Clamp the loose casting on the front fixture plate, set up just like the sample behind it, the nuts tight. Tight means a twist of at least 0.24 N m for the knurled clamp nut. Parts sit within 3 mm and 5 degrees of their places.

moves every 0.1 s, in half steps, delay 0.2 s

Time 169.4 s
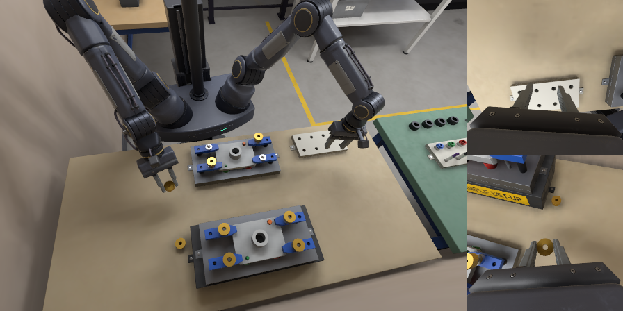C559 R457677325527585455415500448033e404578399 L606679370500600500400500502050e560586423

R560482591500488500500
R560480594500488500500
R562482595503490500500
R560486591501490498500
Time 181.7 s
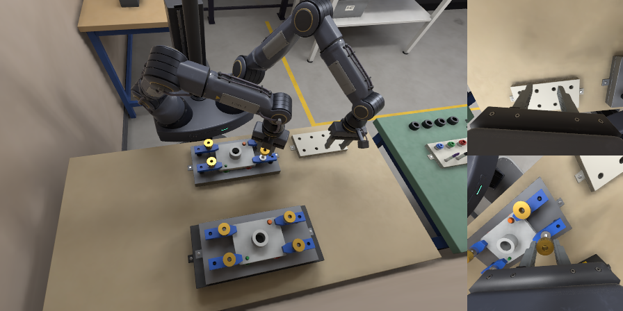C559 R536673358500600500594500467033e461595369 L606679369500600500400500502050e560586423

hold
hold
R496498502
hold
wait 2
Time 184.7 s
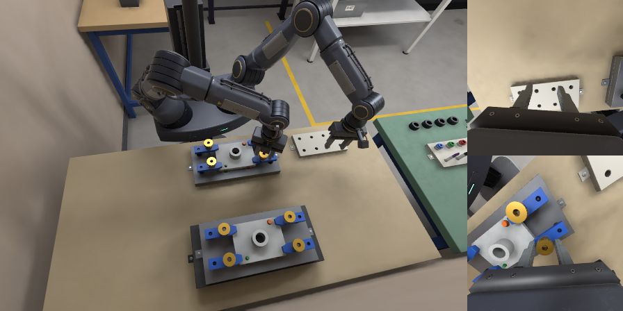C559 R537680358500600500594500467046e463596368 L606679369500600500400500502050e560586423

R496498502 L496496502
R496484502 L492484501500498500500
R493466502498498499504 L485470503500494500500
R470456496498490499500 L475466505500482500500
R444456490500482500500 L466472506500470500500
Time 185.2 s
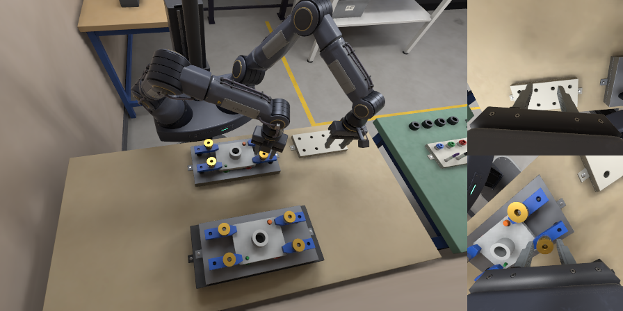C559 R536678358500600500594500467046e462596368 L605677369500600500400500500050e559586424

R420468484500476500500 L459480505500466500500
R406482482500470500500 L457486506500464500500
R399490481500468500500 L455488504500464500500
R397496480500466500500 L455490504500464500500
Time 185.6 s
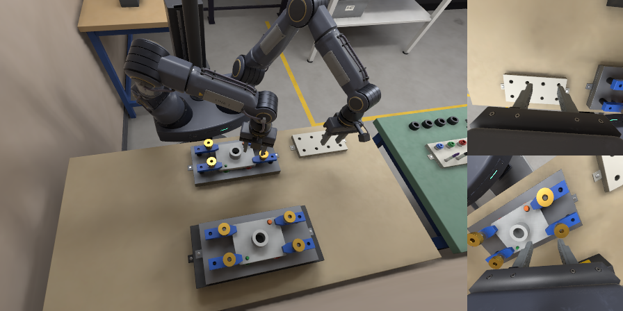C559 R526671356500600500598500479050e451590369 L599672370500600500402500482050e555582428

R399502481500466500500 L454492506500464500500
R403504482502468501500 L455496507500464500500
R415508484502472501500 L455498507500464500500
R431514487499478502500 L454498506500464500500
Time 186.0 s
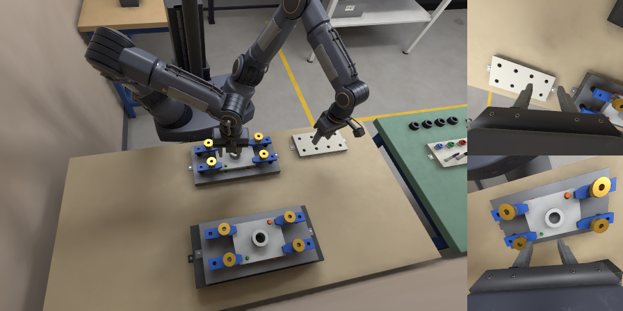C559 R501670352501600500600499507050e432586370 L588670371500600500412500453050e552580432

R454518493499486502500 L454498506500464500500
R476518498500494500500 L455498507500464500500
R488512498 L457498506500464500500
L455498507500462500500
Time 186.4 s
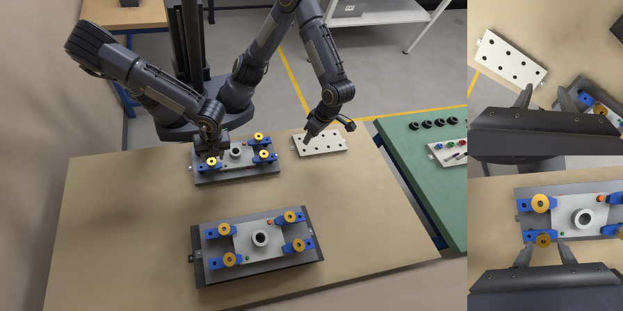C559 R489674349500600500598500521050e421584373 L579670372500600500428500431050e549578436

R499500502 L455498507500464500500
L454498506499464502500
L454498506499464502500
L455500507500464500500
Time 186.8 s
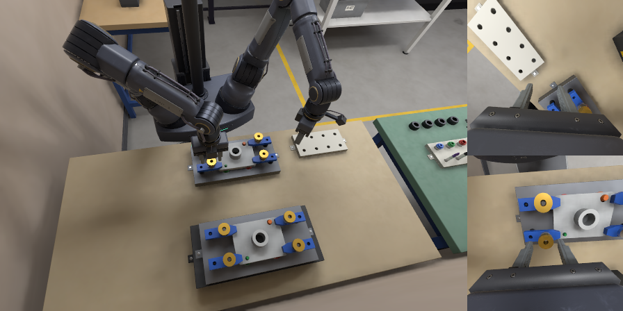C559 R488675349501600500598499521050e420584373 L569670373501600500450500413050e547577440

L455498507500464500500
L457498506500464500500
L455500507500464500500
L455500507500464500500
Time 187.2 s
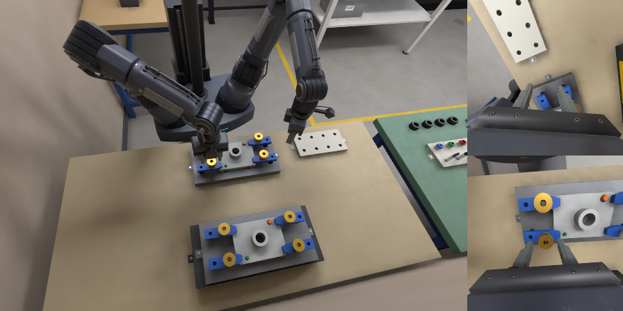C559 R488675349501600500598500521050e420584373 L560670375501600500476500403050e546577444

L455498507500464500500
L457498506499464502500
L457500506500464503500
L457502506502464501500
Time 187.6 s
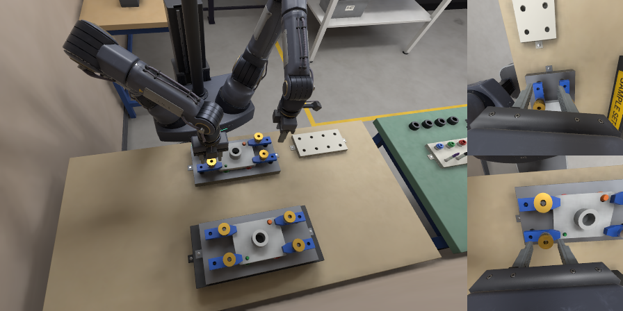C559 R488675349501600500598500521050e420584373 L550670376501600500503500400050e545576446

L455504507500462500500
L455504507498464499500
L458506507500464500500
L459512505500466500500
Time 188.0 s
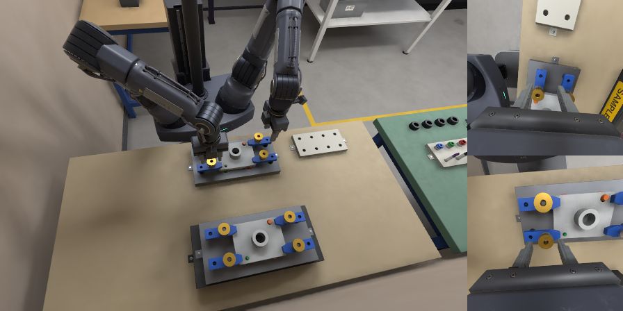C559 R488675349501600500598500521050e420584373 L541671377500600500531500405050e544576446

L468516505500476500500
L478518505500488500500
L489512504499496502500
hold
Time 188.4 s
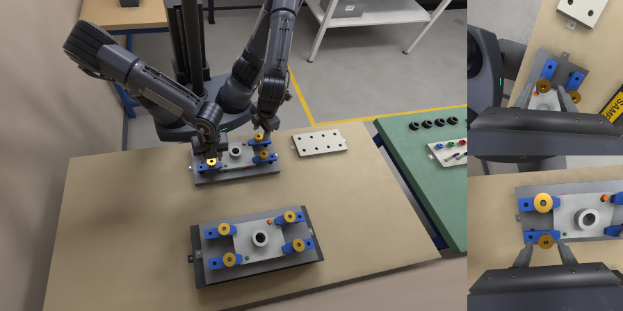C559 R488675349501600500598500521050e420584373 L533673378501600500549500413050e542575445

hold
hold
hold
R500512503 L502510501
R502524504 L502522504
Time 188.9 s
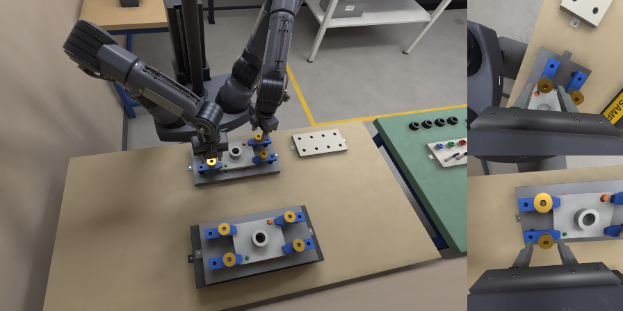C559 R488675349501600500598500521050e420584373 L532675378500600500551500414050e542575444

R502524501 L500526503
R499518502 L500520503
R499510502 L500510503
hold
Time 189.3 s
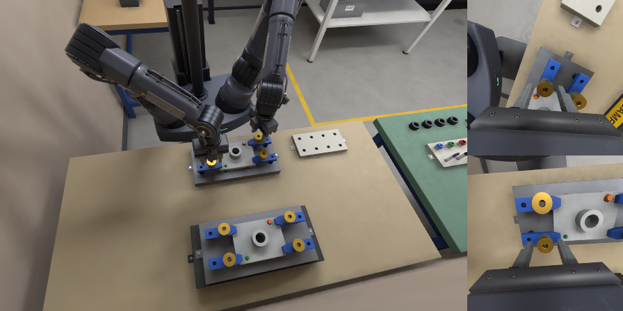C559 R488679349500600500598500521050e421585371 L532679378500600500551500414050e541575442

L499500502
R499500502500500500460 L499498502500500500460
R499500502500500500460 L499498502500500500460
R499498502500500500460 L499498502500500500460
hold
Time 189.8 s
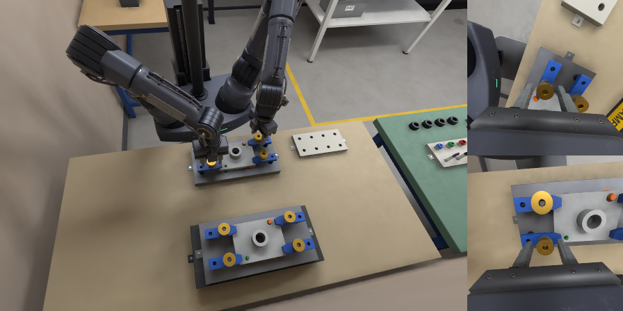C559 R488680349501600500598500521050e422586371 L533680378500600500551500414050e540575441

R500498503500500500462 L499500502500500500460
L499500502500500500466
hold
hold
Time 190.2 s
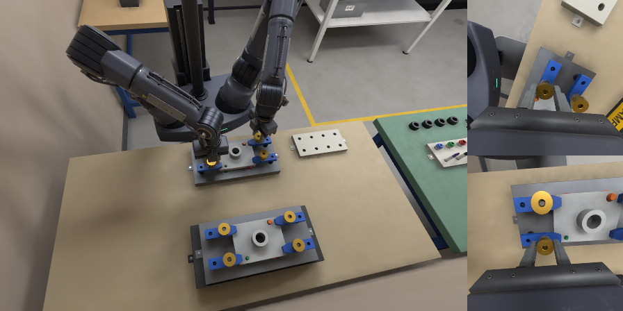C559 R488680349501600500598500521033e422586370 L533680378500600500551500414034e540575441

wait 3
R499500502500542500500 L499500502500542500500
R499500502500584500500 L499500502500586500500
R499500502500600500500 L499500502500604500500
R499500502500602500500 L499500502500604500500
R499500502500600500500 L499500502500602500500
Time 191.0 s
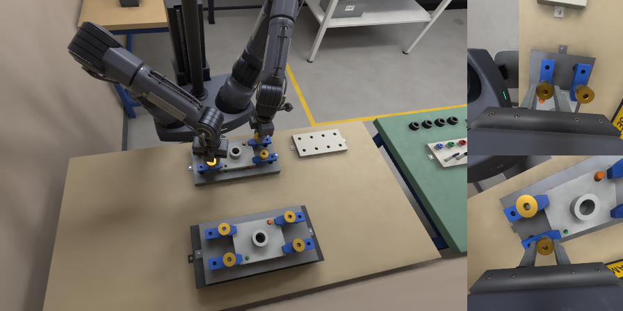C559 R488680349501600500598499481033e423585372 L533680378500600500512500401033e541576441

R499500502500600500500 L499500502500602500500
R499500502500602500500 L499500502500604500500
R499500502500600500500 L499500502500602500500
R499500502500600500500 L499500502500602500500e501500498
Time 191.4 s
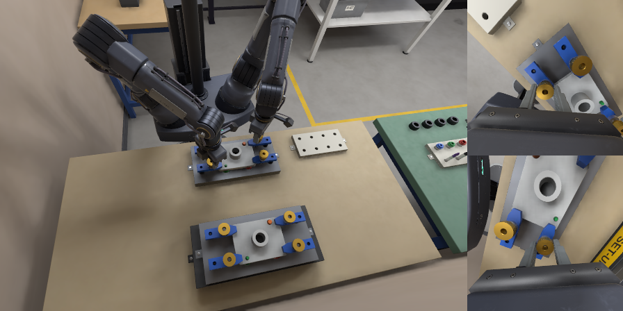C559 R488680349500600499558499418033e426583376 L533680378500600500439500421033e544576441

R499500502500600500500 L499500502500602500500
R497500503500600500500 L499500502500602500500
R497500503500600500500 L499500502500604500500
R497500503502600501500 L499500502500602500500
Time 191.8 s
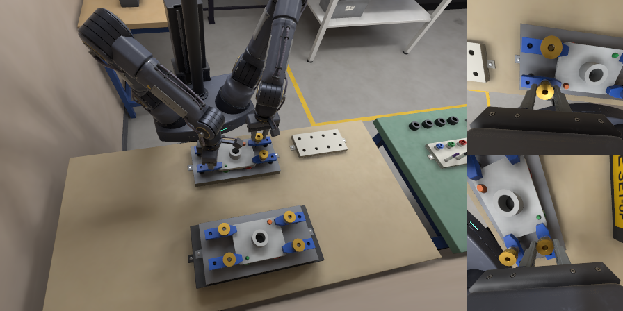C559 R488680349500600500485500401033e428581379 L533680378500600500401500487033e545576441

R497500503502600501500 L499500502500600500500
R497500503500600500500 L499500502500602500500
R497500503500600500500 L499500502500604500500
R497500503500602500500 L499500502500604500500
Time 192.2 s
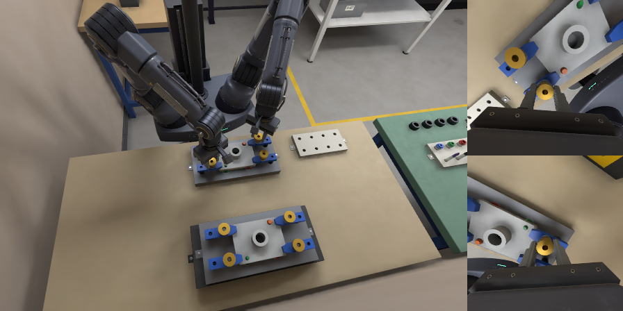C559 R488681349500600500421500439033e431580382 L533680378500600500420500560033e546577441

R497500503500602500500 L499500502500604500500
R497500503500600500500 L499500502500602500500
R499500502500602500500 L499500502500604500500
R499500502500600500500 L499500502500604500500
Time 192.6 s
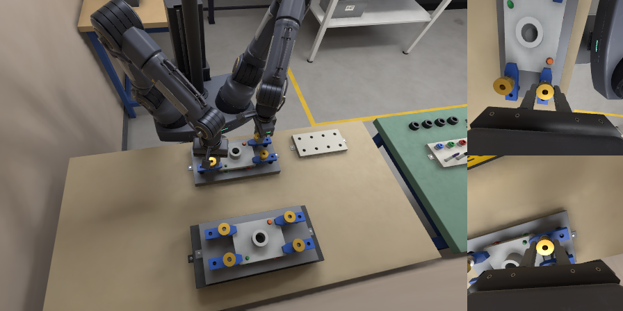C559 R488681349500600500401500511033e434578385 L533681378500600500486500599033e548577441

R499500502500602500500 L499500502500604500500
R499500502500602500500 L499500502500604500500
R499500502500600500500 L499500502500602500500
R499500502500602500500 L499500502500604500500
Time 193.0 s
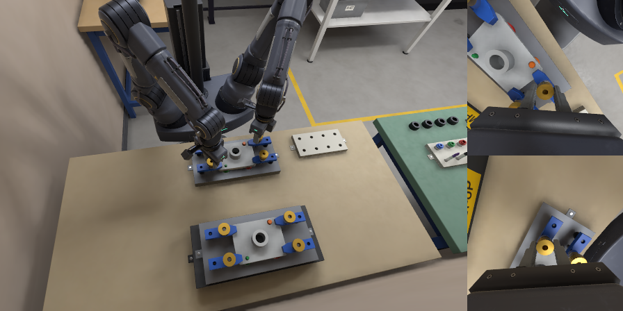C559 R488681349500600500435500576033e438577389 L533681378500600500559500581033e550578441

R499500502500594500510 L499500502500596500510
R499500502500562500508 L499500502500564500508
R499500502500522500500 L499500502500522500500
R499500502500462500500 L499500502500462500500
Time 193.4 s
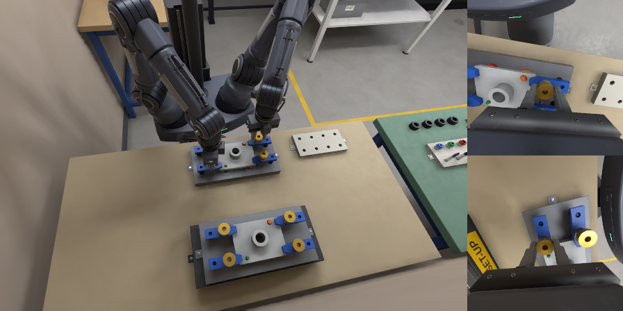C559 R488681349500600500501500600033e442577393 L533681378500600500598500521035e551578441

R499500502500414500500 L499498502500416500500
R499498502500396500500 L499498502500396500500
R499498502500392500500 L499498502500392500500e486496499
R499498502500390500500 L499498502500390500500
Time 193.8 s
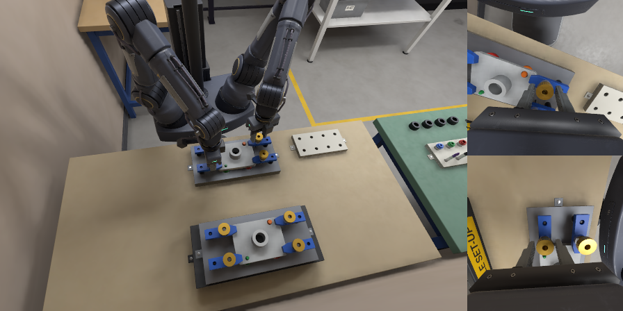C559 R488681349500600500475500597041e441577392 L533681378500600500589500545041e551578440

R497498503500392500500 L497498500500392500500
R499498502500392500500 L499500502501390498500
R499500502500392500500 L499500502501392498500
R499500502501392498500 L499498502500392500500
